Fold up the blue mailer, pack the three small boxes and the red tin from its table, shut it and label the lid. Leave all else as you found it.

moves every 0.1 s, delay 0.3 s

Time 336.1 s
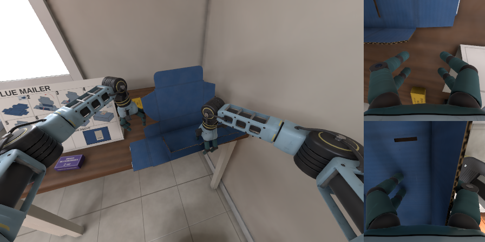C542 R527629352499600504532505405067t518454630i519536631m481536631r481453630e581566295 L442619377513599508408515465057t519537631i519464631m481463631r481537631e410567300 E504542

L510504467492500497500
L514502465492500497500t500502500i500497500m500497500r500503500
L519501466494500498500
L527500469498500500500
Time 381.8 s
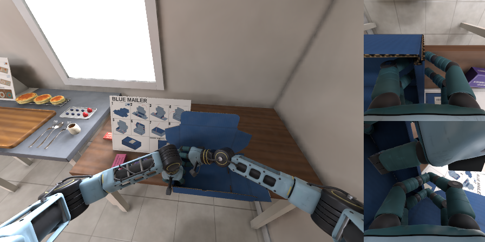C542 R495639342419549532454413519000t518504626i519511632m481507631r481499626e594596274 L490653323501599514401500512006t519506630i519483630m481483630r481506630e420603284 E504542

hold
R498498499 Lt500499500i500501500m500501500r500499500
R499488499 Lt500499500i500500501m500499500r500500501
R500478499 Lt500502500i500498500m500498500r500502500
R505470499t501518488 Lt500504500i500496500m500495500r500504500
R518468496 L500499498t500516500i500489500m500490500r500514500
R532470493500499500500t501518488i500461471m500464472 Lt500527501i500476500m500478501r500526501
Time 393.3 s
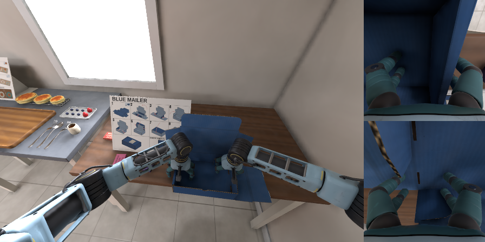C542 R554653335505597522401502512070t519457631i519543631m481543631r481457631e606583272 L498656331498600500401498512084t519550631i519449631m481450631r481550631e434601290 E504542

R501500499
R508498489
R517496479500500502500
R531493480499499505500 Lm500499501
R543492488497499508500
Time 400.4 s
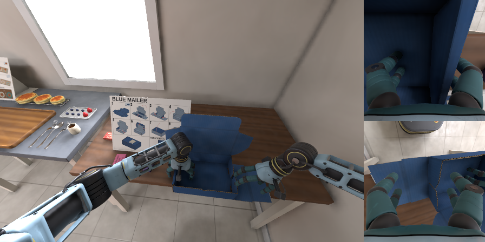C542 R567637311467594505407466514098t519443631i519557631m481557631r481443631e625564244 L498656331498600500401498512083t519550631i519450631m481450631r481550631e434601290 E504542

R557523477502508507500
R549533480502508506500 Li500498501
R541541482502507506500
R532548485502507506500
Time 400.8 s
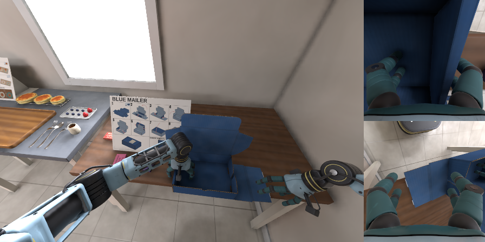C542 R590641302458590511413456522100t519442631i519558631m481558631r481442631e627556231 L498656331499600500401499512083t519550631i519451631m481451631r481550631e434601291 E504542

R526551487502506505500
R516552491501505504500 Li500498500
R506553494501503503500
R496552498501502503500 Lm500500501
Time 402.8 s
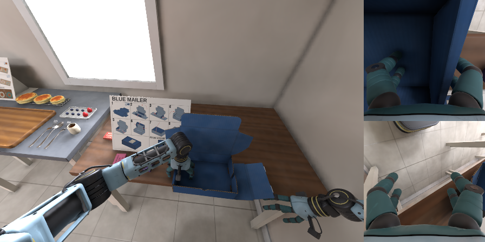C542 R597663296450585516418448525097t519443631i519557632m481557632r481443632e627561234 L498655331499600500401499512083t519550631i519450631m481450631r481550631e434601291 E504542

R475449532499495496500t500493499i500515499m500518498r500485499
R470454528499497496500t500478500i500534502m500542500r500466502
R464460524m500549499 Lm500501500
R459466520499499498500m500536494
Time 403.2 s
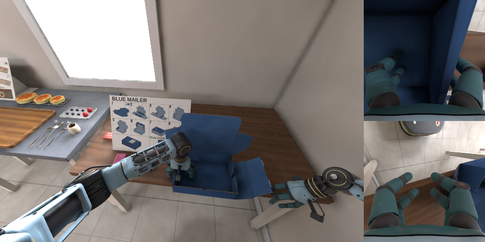C542 R592647302454589507412454513024t519474631i519514629m481514629r481486629e627559234 L498655331499600500401499512084t519550631i519449631m481449631r481550631e434601291 E504542

R455471517m500523494 Li500498500
R451478513i500503500 Li500498501
R448486509500500500500m500505498
R449494507m500499500
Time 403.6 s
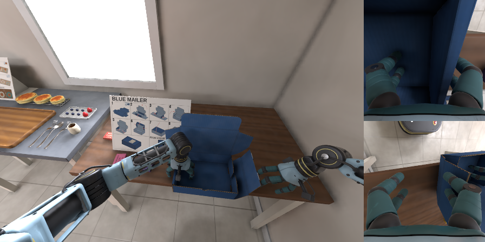C542 R582634311458590505410457511076t519453631i519545631m481555629r481455631e627560239 L498655331499600500401499512084t519550631i519449631m481449631r481550631e434601291 E504542

R452502506m500494502e492509527 Lm500501501
R457510505500500500500m500492503
R464517504500500498500m500492503
R473523503500500495500m500492503 Li500498501
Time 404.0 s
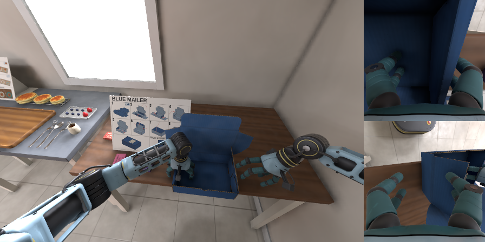C542 R566628314458591505410458511080t519452631i519548631m481564626r481452631e625563246 L498655331499600500401499512084t519550631i519449631m481449631r481550631e434601291 E504542

R482527502499500492500t500502500i500499500m500490502r500502500 Lm500502501
R492526501499500488500m500495501
R499523500499500486500t500506500i500492500m500491501r500508500
R502516500t500500501i500499500m500496500r500501500
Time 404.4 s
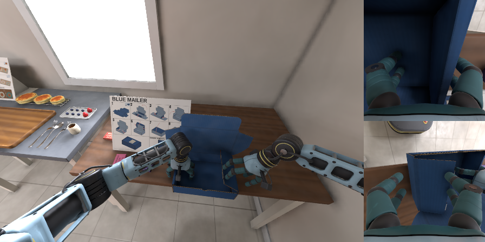C542 R554633316460592505409460511078t519452631i519546631m481555630r481452631e622567255 L498656331499600500401499512084t519550631i519450631m481449631r481550631e434601290 E504542

R502509500500500494500t500499500 Li500499501
R502504500500500497500m500498500
hold
hold
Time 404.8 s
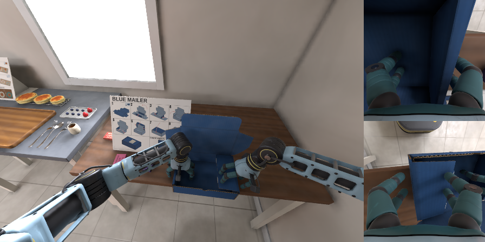C542 R552640316471596503405471511073t519456631i519545631m481548631r481456631e619570261 L498656331499600500401499512084t519550631i519449631m481449631r481550631e434601290 E504542

R500500500 Lm500503500
R500502500500500499500t500502500i500497500m500496500r500503500 Li500499500
R500505499500500497500t500507500i500490500m500490500r500510500
R499509499499500495500t500514500i500479499m500479499r500521499
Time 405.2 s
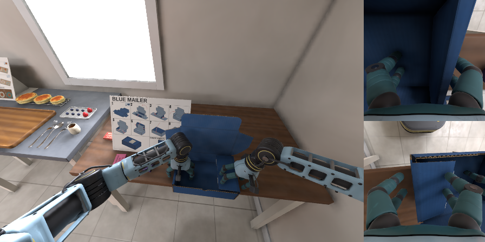C542 R552641316474597503404474512076t519454631i519546631m481547631r481455631e619570261 L498656331499600500401499512084t519550631i519449631m481449631r481550631e434601290 E504542

R499510499499500493500t500524497i500465494m500465494r500534493 Li500500501
R499510500499500492500t500524495i500464491m500464491r500533491 Lm500503501
R498510500499500492500t500499501i500501501m500501501r500498501
R497508500499500493500t500490502i500515503m500515503r500488502
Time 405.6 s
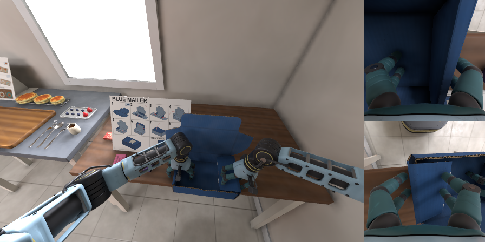C542 R552642316476597503404476511063t519461631i519540631m481540631r481463631e618571262 L498656331499600500401499512084t519550631i519450631m481450631r481550631e434601290 E504542

R496508500499500494500t500486503i500521504m500521504r500485503
R499507500499500494500t500501501i500509502m500509502r500496502
R500507500499500495500t500505500i500502501r500503500 Lm500503501
R501506500499500495500i500498501m500498501r500506500
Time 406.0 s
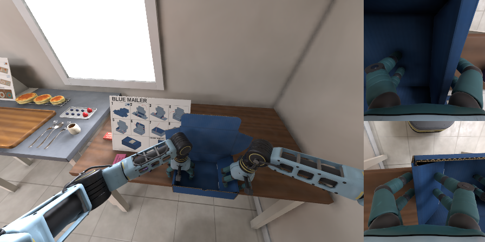C542 R552645316485599502402485512044t519469631i519529631m481529631r481470631e616572265 L498656331499600500401499512083t519550631i519450631m481450631r481550631e434601290 E504542

R501506500500500495500i500496501m500496501
R501506500500500495500t500501500i500495500m500495501
R501506500500500495500i500495500m500495500
R502505500499500496500t500505500i500499499m500500499r500506500
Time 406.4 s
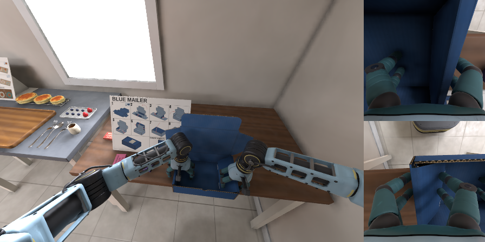C542 R552647316491600501401491512047t519471631i519534632m481534632r481470631e614573268 L498656331499600500401499512084t519550631i519450631m481450631r481550631e434601290 E504542

R502504500499500497500t500505500
R502502500499500497500t500505500m500501499r500506500
R501502500t500505500r500506500
R501502500500500497500t500505498i500490498m500489498r500509497 Lm500504501
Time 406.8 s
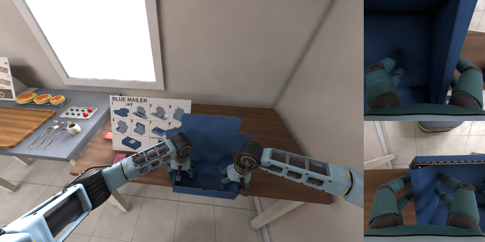C542 R553649316496600501401496512041t519474631i519531632m481531632r481474631e613574269 L498656331499600500401499512084t519550631i519450631m481450631r481550631e434601290 E504542

Ri500489498
R500501500500500498500t500504498i500488498m500488498r500508497
R500500500t500504499r500508497
Rt500505499r500509497
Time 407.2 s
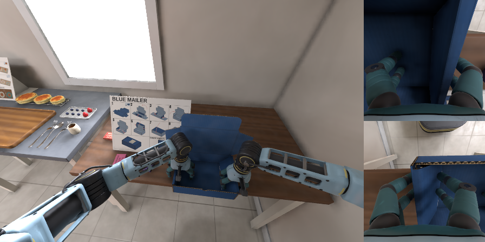C542 R553649316499600500401499512035t519479631i519530631m481530631r481479631e612574270 L498656331499600500401499512084t519550631i519450631m481450631r481550631e434601290 E504542

R500500500t500506499i500493499m500494499r500511497
Rt500506498i500493498m500493498r500512496
R500500500t500506498i500492498m500492498r500512496
Rt500506498i500492498m500492498r500513496
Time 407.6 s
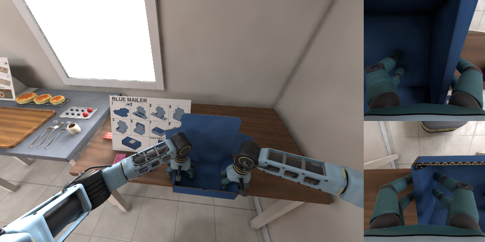C542 R553649315500600500401500512027t519481630i519524630m481524630r481481630e612574270 L498656331499600500401499512083t519550631i519450631m481450631r481550631e434601290 E504542

R499499500t500507498i500492498m500492498r500513495 Li500499501
R499499500t500511497i500488496m500488497r500518493 Lm500503501
Rt500511497i500488496r500518493
R498501500t500511496i500487495m500487496r500519492
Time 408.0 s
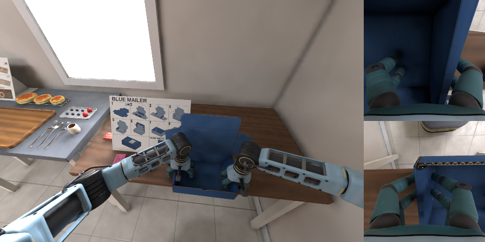C542 R554650315500600500401500512020t519484629i519519629m481520629r481484630e612574270 L498656331499600500401499512083t519550631i519450631m481450631r481550631e434601290 E504542

R498505500t500511496i500485495m500486495r500520492
R498509500t500512495i500484494m500484494r500521490
R498512500i500483494m500483494r500522490 Lm500502501
R498514500t500513495i500482493m500482493r500523489 Li500498501
Rt500514494i500479491m500479491r500523488
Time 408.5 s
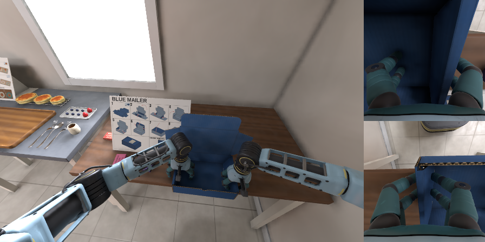C542 R554650315500600500401500512017t519485629i519519629m481519629r481486630e612574270 L498656331499600500401499512083t519550631i519450631m481450631r481550631e434601290 E504542

R498510500i500478490m500478490r500525487
R498504500t500515494i500477490m500477490
R498500500t500516493i500476489m500477489r500527486
R498500500t500517493m500476489r500528485 Lm500503500
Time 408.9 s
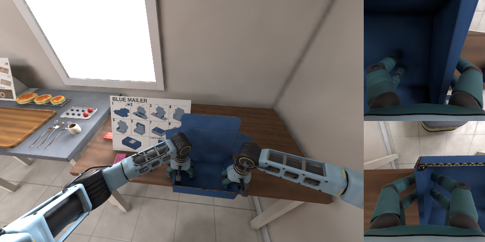C542 R554650316500600501401500512016t519485629i519518629m481518629r481486629e612575271 L498656332499600501401498512084t519550631i519450631m481450631r481550631e434601291 E504542

R498500500t500518492i500475488m500475488r500529484
Rr500529483
Rt500516492i500483491m500484491r500527483 Li500498500
Li500497500
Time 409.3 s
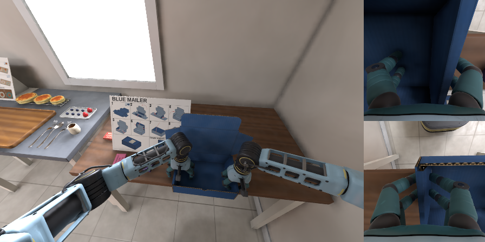C542 R554650315500600500401500512010t519487629i519513628m481513628r481487629e612575270 L498656331499600500401499512083t519550631i519450631m481450631r481550631e434601291 E504542

Rt500515493r500526484
R497502500503500500500t500510495i500490496m500491496r500520489e501497500 Lm500501500
R497505499507500499500t500506498i500497499m500497500r500514494
R498508498510500499500t500503499i500502501m500502501r500509496
R499511498512499499500t500501500i500504501m500504501r500506497 Li500497501m500501501
R499511498509499500500t500499501i500505502m500505502r500504499
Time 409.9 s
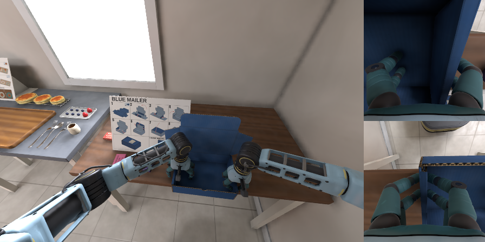C542 R554650315500600500401500513004t519489628i519509626m481510626r481490628e611574270 L497656331499600500401499512082t519550631i519451631m481451631r481550631e433601290 E504542

Ri500504502r500502500
R498503500502500500500t500498501i500504502m500503501r500500501
Rt500502500i500499500m500499500r500504500
hold
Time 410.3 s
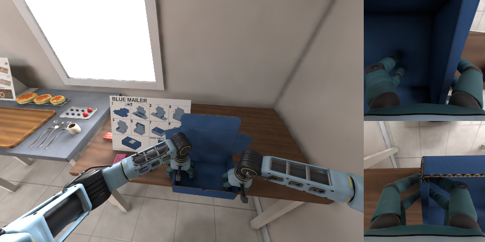C542 R555653315502599512401500512008t519489628i519513628m481514628r481490628e613575267 L498656331499600500401499512083t519550631i519450631m481450631r481550631e434601291 E504542

Rm500499500
Rt500505499i500495499m500495499r500509497 L499505499
Rt500509496i500488495m500489495r500515493 L498498499
Rt500511495i500486494m500486494r500518491 L497488499t500499501m500502501r500499500
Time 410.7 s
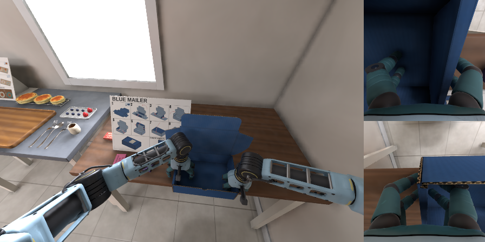C542 R555653315502599514401500513011t519488629i519515629m481515629r481489629e614575267 L498656331499600500401499512084t519550631i519450631m481450631r481550631e434601290 E504542

L497474496501500502500i500499500
L496460493500501500500i500501500m500501500
L496451489500501498500i500502500
R499500499 L492450487501500497500t500496499i500503499m500502499r500496499e484488507
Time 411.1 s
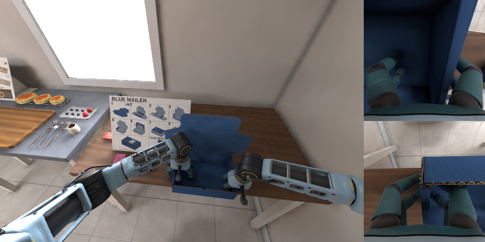C542 R555653315502599513401500513005t519491628i519512628m481512628r481491629e614575267 L497655331497600500401497512084t519550631i519449632m481450631r481550631e434600290 E504542

R500500502500499500500 L484456488505500495500m500503499r500496499e472490502
R500500505 L474468489509500493500t500496500i500503500m500503500r500496500
R500499508 L464483491513500492500i500505500m500503500
R500499509501499500500t500505498i500492497m500492497r500509496 L457493492516499491500t500496500i500506500m500505500r500493500
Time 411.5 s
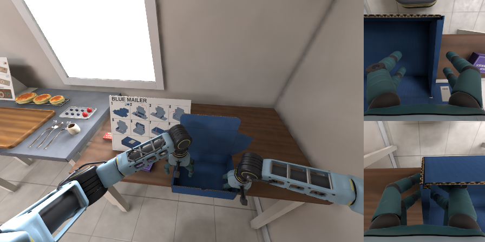C542 R555653314502599514401500513004t519491628i519512628m481512628r481492629e614575266 L496643328498600501401498513083t519549632i519449632m481452632r481549631e430598291 E504542

R500499508t500501500i500499500m500499500r500501500 L453499493518499491500t499500500i500502500m500501500r500499500
R500500506500499500500t500498500i500502500m500501500r500498500 L452501493519499490500t500501500i500501500
R500500503t500496500i500504500m500503500r500496500 L453503493519500490500
Rt500491500i500509500m500508500r500489500 L453503493519500491500
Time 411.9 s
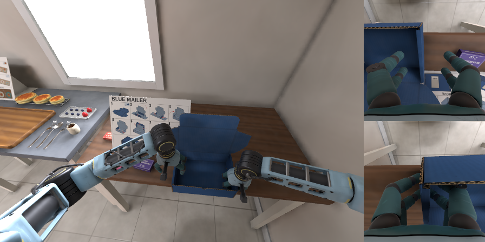C542 R555653317502599514401500512005t519491628i519512628m481513628r481492629e613575267 L487633325507599514401505512072t519543631i519455631m481456631r481544631e415597287 E504542

Rt500486501i500512501m500514501r500485501 L453503493519500491500r500501500
Rt500489502i500509502m500510502r500487502 L453502493519499491500
Rt500493502m500505502 L454502494520499491500
L460502494517500492500
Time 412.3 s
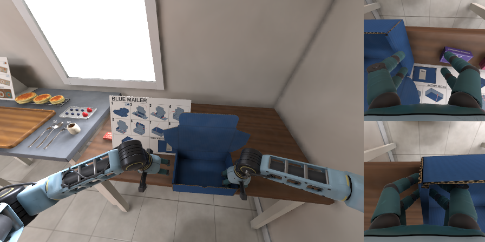C542 R555653318501599513401500511011t519488628i519515629m481515629r481489629e613575268 L474633324516593533402513513072t519544631i519456631m481456631r481543631e394592272 E504542

Ri500501501 L474501494511501494500
R500495499t500499500r500499500 L488500496
R500483500 L497500498502501499500
R501470500
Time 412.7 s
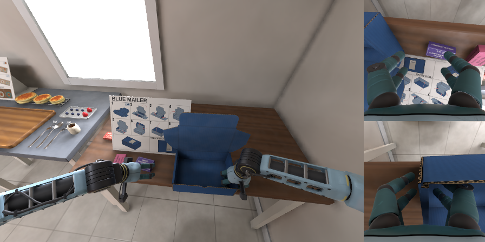C542 R555653319501599513401500511034t519475631i519525630m481526631r481475631e613575268 L457634323525580554403520516073t519544631i519456631m481456631r481544631e378576256 E504542

R501460499
R504457497
R513460496499500500500
R526468493497501500500
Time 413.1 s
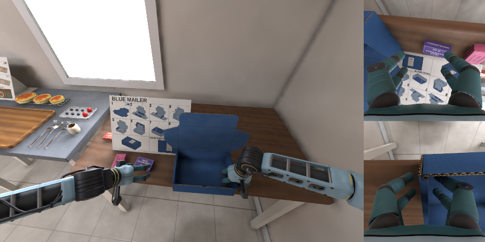C542 R555649319501599514401500511035t519474631i519526631m481526631r481474631e614573267 L454634323528577558404522518073t519544631i519456631m481456631r481544631e375570253 E504542

R542481489495502500500
R554491485494503501500
R561498483493504501500
R564500483493504501500
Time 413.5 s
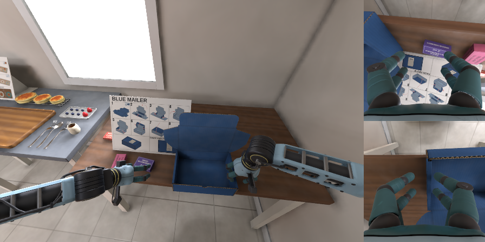C542 R559636318501599513401500511035t519474631i519526631m481526631r481474631e618568264 L454634323528577558404522518073t519544631i519456631m481456631r481544631e376571253 E504542

R564501483493504500500
R557500484493503500500
R538500489
hold
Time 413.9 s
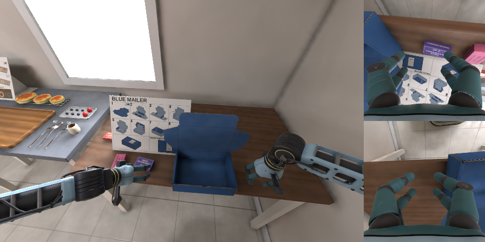C542 R574634314500600507401499514035t519474631i519526631m481526631r481474631e624563251 L454634323528577558404522518073t519544631i519456631m481456631r481544631e375571253 E504542

hold
hold
hold
hold
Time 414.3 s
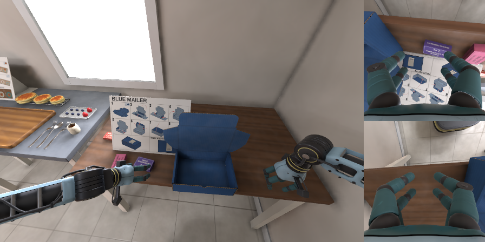C542 R591634309500600500401500517035t519474631i519526631m481526631r481474631e626561243 L454634323528577558404522518073t519544631i519456631m481456631r481544631e375571253 E504542

hold
R499499498 L499499498
L498499498
hold
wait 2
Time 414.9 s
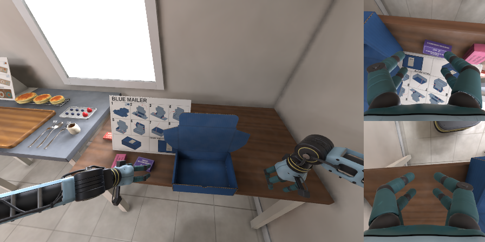C542 R592634309500600500401500517035t519474631i519526631m481526631r481474631e626561243 L454634323528577558404522518073t519544631i519456631m481456631r481544631e375571253 E504542

hold
L501499501501501500500
L503495505505503500500
L508489511511507499500
L513482517518512499500
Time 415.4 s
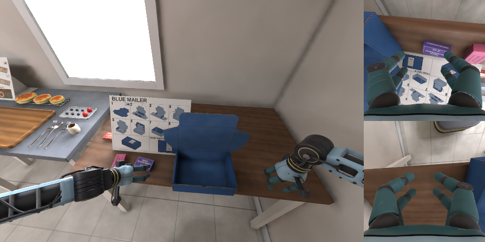C542 R592634309500600500401500517035t519474631i519526631m481526631r481474631e626560243 L453634322528577558404522518073t519544631i519456631m481456631r481544631e375570253 E504542

L519474520525518500500
L525466521532524501500e501507495
L531460516539530503500e501509493
L535457508544536507500e501510491
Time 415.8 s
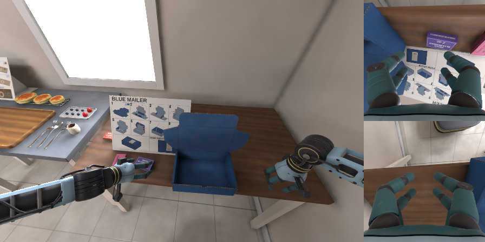C542 R592634309500600500401500517035t519474631i519526631m481526631r481474631e626560243 L456630327534569564406519529073t519544631i519456631m481456631r481544631e375570253 E504542

L537460495548542512500e501510490
L538469480550546517500e501510490
L535484464550550523500
L527506451548553530500
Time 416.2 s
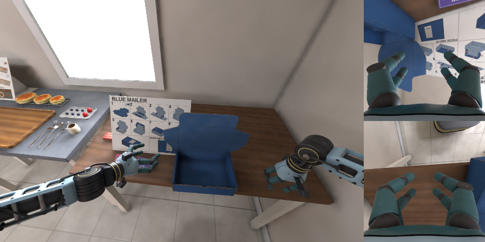C542 R592634309500600500401500517035t519474631i519526631m481526631r481474631e626561243 L465619332552545573418501558073t519544631i519456631m481456631r481544631e376573251 E504542

L514529443545554537500e503512484
L497551441541554543500e502511482
L476570443536553549500e502509483
L454582450529550553500e501506483
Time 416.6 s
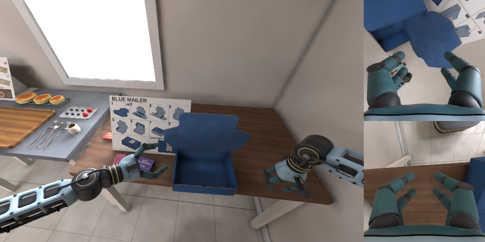C542 R592634309500600500401500517035t519474631i519526631m481526631r481474631e626561243 L477611323580524555463447577073t519544631i519456631m481456631r481544631e376575248 E504542

L433585458522546556500e501504484
L417580467516540557500e501503484
L406569475511534556500e501502485
L402555481507528553500e501501487
